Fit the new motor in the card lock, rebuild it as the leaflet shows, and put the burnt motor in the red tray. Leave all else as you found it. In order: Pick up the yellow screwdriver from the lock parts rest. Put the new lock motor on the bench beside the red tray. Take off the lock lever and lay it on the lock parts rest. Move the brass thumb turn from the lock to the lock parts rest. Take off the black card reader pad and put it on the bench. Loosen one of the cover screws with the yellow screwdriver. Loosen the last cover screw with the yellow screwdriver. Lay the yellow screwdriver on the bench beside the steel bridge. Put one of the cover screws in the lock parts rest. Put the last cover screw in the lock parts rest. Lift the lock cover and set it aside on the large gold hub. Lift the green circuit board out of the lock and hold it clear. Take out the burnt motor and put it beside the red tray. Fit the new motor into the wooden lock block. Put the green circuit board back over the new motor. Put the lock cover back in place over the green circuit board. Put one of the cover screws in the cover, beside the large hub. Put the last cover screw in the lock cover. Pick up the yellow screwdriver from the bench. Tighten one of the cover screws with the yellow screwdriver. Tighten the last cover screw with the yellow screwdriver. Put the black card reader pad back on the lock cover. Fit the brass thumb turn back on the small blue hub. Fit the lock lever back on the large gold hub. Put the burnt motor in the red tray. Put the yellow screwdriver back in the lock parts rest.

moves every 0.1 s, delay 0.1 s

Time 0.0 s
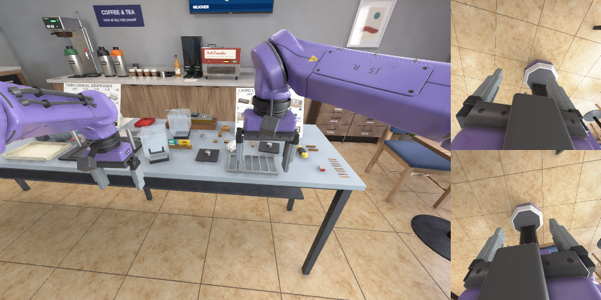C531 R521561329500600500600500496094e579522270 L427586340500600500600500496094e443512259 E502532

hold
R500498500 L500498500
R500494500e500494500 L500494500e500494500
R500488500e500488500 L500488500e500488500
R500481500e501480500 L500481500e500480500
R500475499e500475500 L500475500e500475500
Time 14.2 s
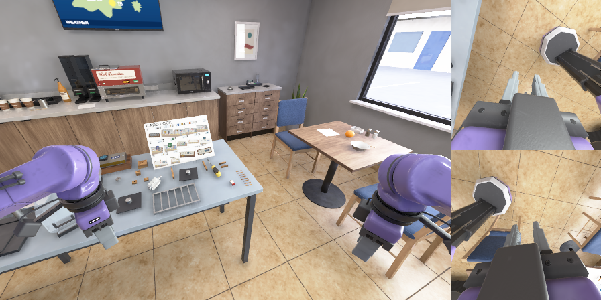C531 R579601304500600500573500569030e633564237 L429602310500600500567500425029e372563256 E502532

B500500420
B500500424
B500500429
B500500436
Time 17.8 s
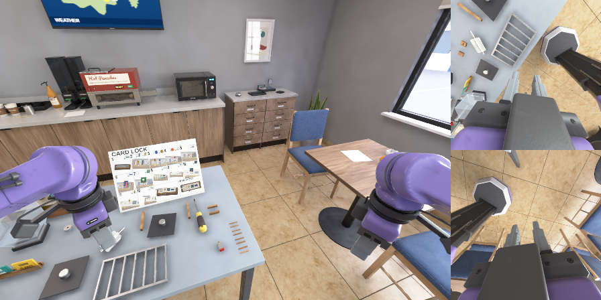C531 R578601304500600500573500569030e631563242 L428601310500600500567500425029e370564251 E502532

B552503541
B546502537
B538502531
B530501524
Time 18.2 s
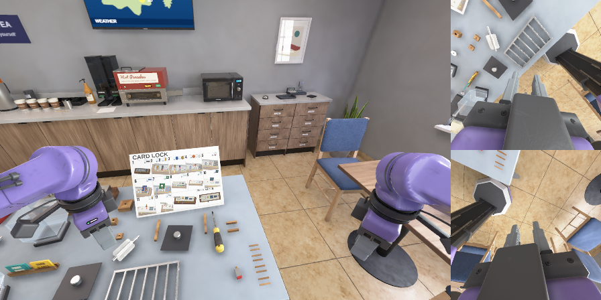C531 R578601304500600500573500569030e631563244 L428602309500600500567499425029e370564251 E502532

L501499498 B523501518
R501499496 B515501511
B507501506
hold
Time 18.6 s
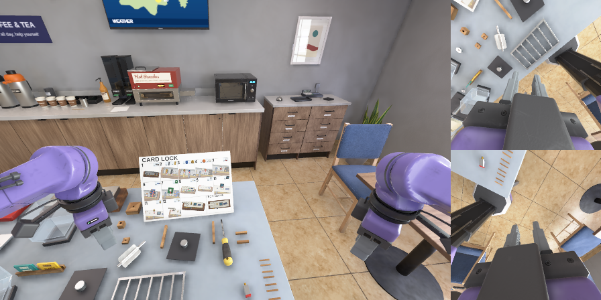C531 R578601304500600500573500569030e632563241 L429602310500600500567499425029e371563251 E503532

hold
hold
hold
hold
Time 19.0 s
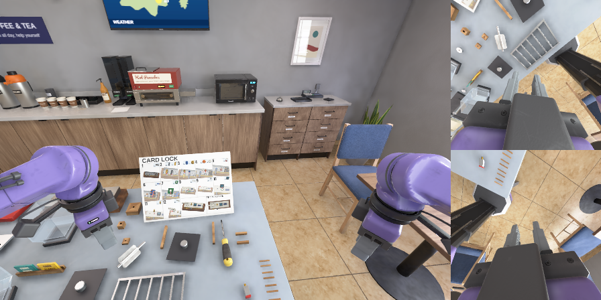C531 R579601305500600500573500569030e632564242 L429601310500600500567500425029e371563252 E502532

hold
hold
hold
hold
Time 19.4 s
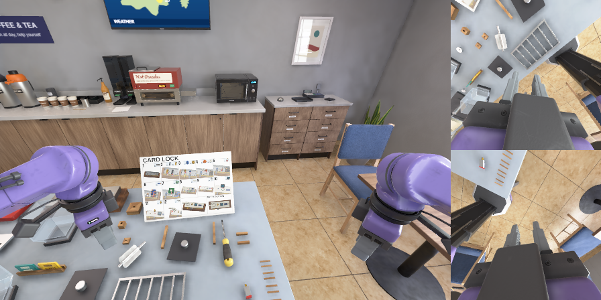C531 R579601304500600500573500569030e632563242 L429602310500600500567500425029e371563251 E502532

hold
hold
R494505503500494500500 B500500500
R486511507500487500500
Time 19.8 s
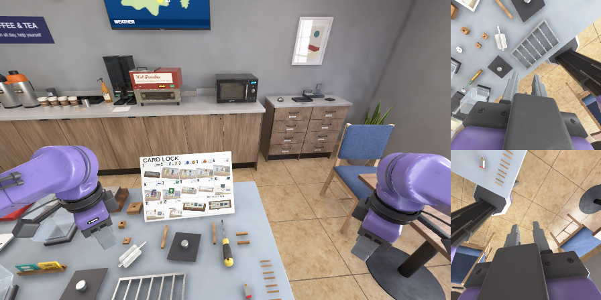C531 R579601304500600500572500569030e632563242 L429602310500600500567500425029e371563251 E502532

R474521513500476500500
R464528519500466500516
R456535523500458500500
R451539526500454500500
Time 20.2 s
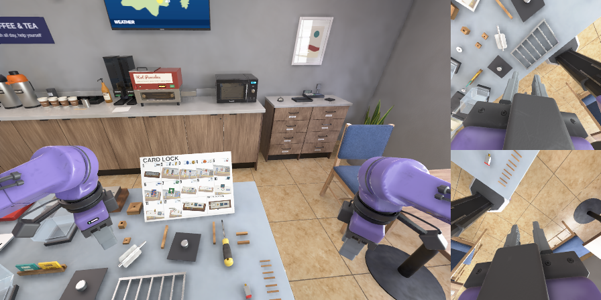C531 R570608309500600499552500586046e628559252 L429601310500600500567500425029e371563252 E502532

R448541527501452501500e475499552
R448542527501451501500e471506554
R447542526501450502500e469514553
R447542526501450501500e465518552
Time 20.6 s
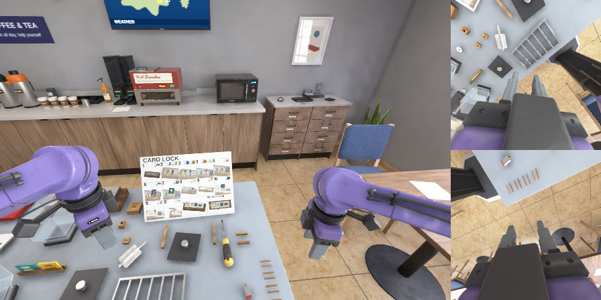C531 R557619316501600499509501600046e622559264 L429602310500600500567500425029e371563251 E502532

R447542527501450501500e463523549
R447542527501450501500e460526546
R447541527501450501500e458530542
R447541527501450501500e455531538
